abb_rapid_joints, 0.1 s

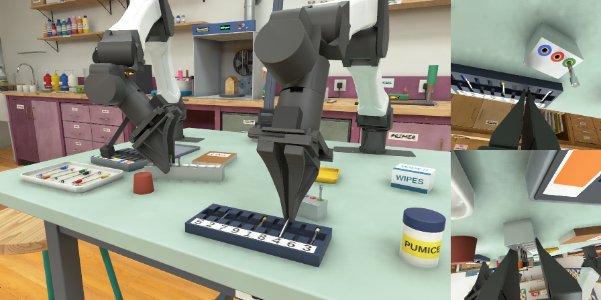R joints 14 29 94 51 46 -83, 431 -121 23, -10 69 -71, -99 -15 -1, 30. L joints 16 53 51 48 93 6, 598 153 28, 46 -7 -88, 16 99 0, 4. Camera 997 200 205, -92 -32 -23, -32 95 -1
T_ROB_R: MoveAbsJ [13.6,29.4,94.3,50.8,45.9,-82.9], vmax, fine, tool0;
T_ROB_R: g_MoveTo 29.7;
T_ROB_L: MoveAbsJ [15.9,52.6,51.4,48.1,93.3,5.7], vmax, fine, tool0;
T_ROB_L: g_MoveTo 3.6;

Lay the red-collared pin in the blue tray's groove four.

T_ROB_R: g_MoveTo 19.7;
T_ROB_L: MoveAbsJ [15.9,52.6,51.4,48.0,93.3,5.7], vmax, fine, tool0;
T_ROB_L: g_MoveTo 18.6;
